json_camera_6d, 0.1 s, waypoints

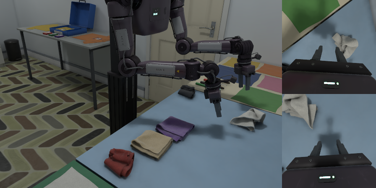R 359 79 1060, 30 90 33, -28 41 -87, 51. L 550 -40 1225, 14 94 32, 22 29 -93, 44. Base. Camera 1425, 2 -90 -45
{"right": {"position": [0.359, 0.079, 1.060], "rotation": [0.913, -0.166, -0.374, -0.280, 0.411, -0.867], "gripper": 0.051}, "left": {"position": [0.550, -0.040, 1.225], "rotation": [0.964, -0.204, 0.169, 0.224, 0.288, -0.931], "gripper": 0.044}, "base": [0.000, 0.000, 0.000]}

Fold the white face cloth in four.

{"right": {"position": [0.393, 0.076, 1.087], "rotation": [0.913, -0.171, -0.371, -0.275, 0.413, -0.868], "gripper": 0.051}, "left": {"position": [0.553, -0.044, 1.234], "rotation": [0.965, -0.202, 0.166, 0.221, 0.290, -0.931], "gripper": 0.044}, "base": [0.000, 0.000, 0.000]}
